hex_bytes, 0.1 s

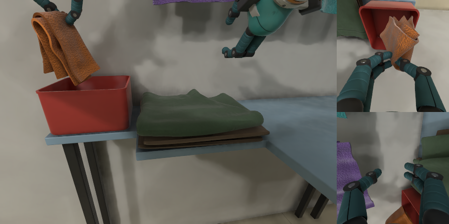R 144 -24 397, -12 33 93, 5 94 -33, 50, tips 0 -34 145, 12 33 146, -12 33 147. L -219 -60 386, -5 89 45, -99 1 -15, 3, tips 0 12 144, 12 -9 145, -12 -7 146. Base. Head -8 23. Camera 980, 0 39 92, 100 0 0

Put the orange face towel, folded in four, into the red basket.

8008008008008008009AA800800800800800800800800800800800800800800800FFF80080080080080080080080080085285F7FB800800
